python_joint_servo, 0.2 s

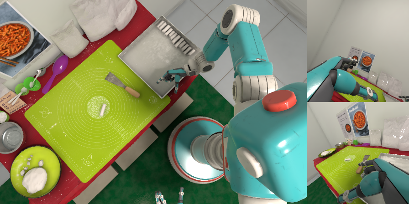R joints -1 80 -64 102 76 46 61, 245 -237 668, 42 81 -41, 87 -49 -8, 47, tips 10 -8 81, 10 69 82, 4 29 49, -7 26 44, -14 26 40. L joints -28 36 -1 109 -19 48 118, 237 120 761, 13 -99 -1, -93 -12 -36, 63, tips 10 8 81, 14 -69 82, 3 -70 83, -8 -70 80, -19 -69 68. Torso joints 217. Camera 296 -21 1498, 0 -19 -98, -100 -2 0
right.servo_j([-0.014, 1.400, -1.120, 1.774, 1.333, 0.799, 1.063])
right.gripper.move(0.047)
right.move_thumb(0.010, -0.008, 0.081)
right.move_index(0.010, 0.069, 0.082)
right.move_middle(0.004, 0.029, 0.049)
right.move_ring(-0.007, 0.026, 0.044)
right.move_little(-0.014, 0.026, 0.040)
left.servo_j([-0.488, 0.633, -0.013, 1.906, -0.334, 0.834, 2.064])
left.gripper.move(0.063)
left.move_thumb(0.010, 0.008, 0.081)
left.move_index(0.014, -0.069, 0.082)
left.move_middle(0.003, -0.070, 0.083)
left.move_ring(-0.008, -0.070, 0.080)
left.move_little(-0.019, -0.069, 0.068)
torso.move(0.217)

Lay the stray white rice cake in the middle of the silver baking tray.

right.servo_j([0.258, 1.198, -1.092, 1.611, 1.164, 0.445, 1.001])
right.move_ring(-0.006, 0.026, 0.044)
left.servo_j([-0.489, 0.633, -0.012, 1.907, -0.333, 0.834, 2.064])
